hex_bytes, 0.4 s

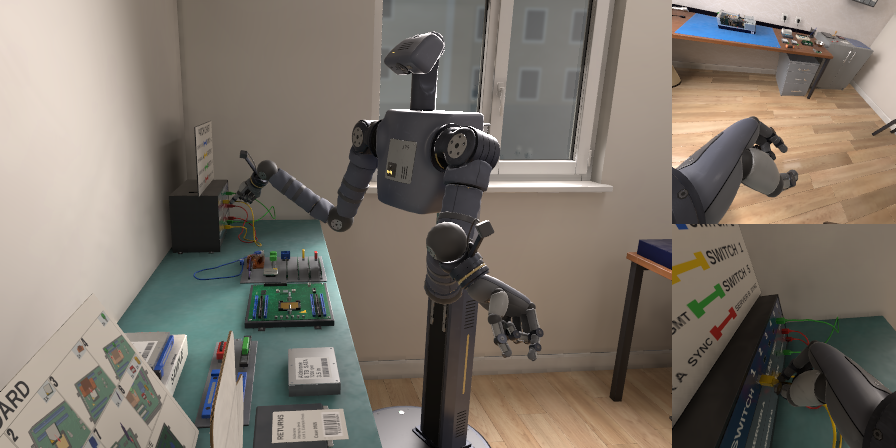R -385 404 1918, -72 69 -2, 5 9 100, 0, tips 15 41 125, 16 57 127, 6 44 74, -10 40 66, -22 40 59. L 305 406 768, -2 70 -72, -97 -19 -16, 17, tips 15 -24 124, 15 -69 125, 6 -43 74, -9 -40 65, -22 -39 59. Base. Camera 577, 0 25 97, 100 -1 0

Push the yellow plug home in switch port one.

8487D183080981E7FCFFF8178D17A28257047938008007E58008007EB800800800800800800800800800D33800800800800800800800800800800800800800800800800800800
